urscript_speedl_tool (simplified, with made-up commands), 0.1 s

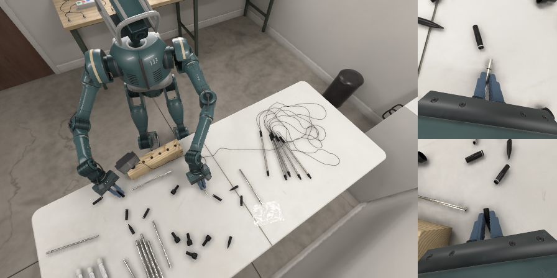R -406 1014 244, 47 82 -33, -57 0 -82, 12. L 7 1014 284, 22 89 -39, -86 -1 -51, 8. Base. Camera 1770, 3 87 49, 100 -4 0

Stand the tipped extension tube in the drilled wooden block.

right: speedl(in_tool([0.011, 0.001, -0.017, 0.00, 0.00, 0.00]), a=5)
right: rq_move(254)
left: speedl(in_tool([0.008, 0.002, -0.018, 0.00, 0.00, 0.00]), a=5)
left: rq_move(252)
set_base([0.000, 0.000, 0.00])
